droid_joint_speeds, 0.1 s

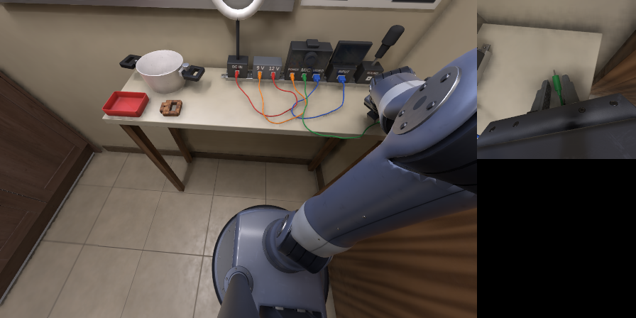R joints 28 13 98 -37 37 57, 448 -295 820, 33 -59 -74, -87 -49 0, 24. Torso joints 218. Base. Camera 8 159 1228, 51 4 -86, 8 -100 0

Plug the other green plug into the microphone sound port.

[-0.01, 0.01, 0.01, -0.02, -0.01, 0.03, 0.78, 0.000, 0.000, 0.000, 0.00]
